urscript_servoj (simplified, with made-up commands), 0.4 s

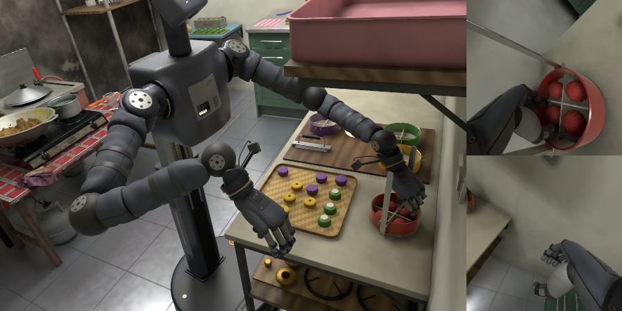R joints 54 62 -45 116 -126 81 -136, 539 -295 245, 0 0 -100, 100 0 0, 47, tips 15 16 124, 21 78 125, 4 79 125, -12 79 122, -28 81 109. L joints 57 22 -61 54 57 -41 -34, 732 164 46, 30 22 -93, -60 80 0, 24, tips 15 -20 124, 15 -75 126, 7 -43 68, -10 -41 61, -21 -40 55. Torso joints 780. Base. Camera 858 -731 833, -56 62 -55, 79 60 -14
right: servoj([0.9366, 1.0808, -0.7922, 2.0226, -2.1995, 1.4070, -2.3720])
right: rq_move(129)
right: set_thumb([0.015, 0.016, 0.124])
right: set_index([0.021, 0.078, 0.125])
right: set_middle([0.004, 0.079, 0.125])
right: set_ring([-0.012, 0.079, 0.122])
right: set_little([-0.028, 0.081, 0.109])
left: servoj([0.9962, 0.3832, -1.0657, 0.9417, 1.0011, -0.7188, -0.6007])
left: rq_move(191)
left: set_thumb([0.015, -0.020, 0.124])
left: set_index([0.015, -0.075, 0.126])
left: set_middle([0.007, -0.043, 0.068])
left: set_ring([-0.010, -0.041, 0.061])
left: set_little([-0.021, -0.040, 0.055])
set_torso([0.780])
set_base([0.000, 0.000, 0.0000])

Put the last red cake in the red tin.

right: servoj([0.9368, 1.0804, -0.7923, 2.0214, -2.1993, 1.4067, -2.3727])
right: rq_move(128)
right: set_little([-0.027, 0.081, 0.109])
left: servoj([1.0397, 0.4176, -1.0515, 1.0262, 1.0001, -0.8122, -0.5548])
left: rq_move(188)
left: set_middle([0.007, -0.043, 0.073])
left: set_ring([-0.010, -0.041, 0.063])
left: set_little([-0.022, -0.040, 0.058])
set_base([0.000, 0.000, 0.0005])
